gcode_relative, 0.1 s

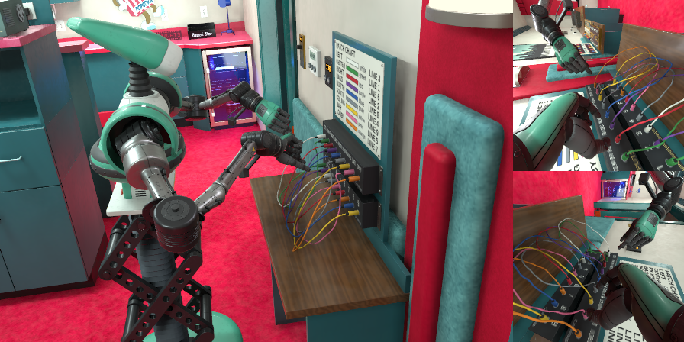R 469 -135 1086, 79 -1 -61, 0 100 -2, 24, tips 15 20 124, 15 74 125, 6 44 74, -10 40 66, -21 39 60. L 472 96 1108, 80 0 -60, -1 100 -1, 25, tips 15 -19 124, 15 -74 126, 7 -44 74, -10 -40 66, -22 -39 60. Base. Camera 216 -1347 1638, 8 91 -41, 99 -13 -8

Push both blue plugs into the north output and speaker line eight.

T1 G91 G1 X-1.2 Y0.3 Z6.6 A0.0 B0.0 C0.0 S24.4
T2 G91 G1 X-2.0 Y6.4 Z1.3 A0.0 B0.0 C0.0 S24.8
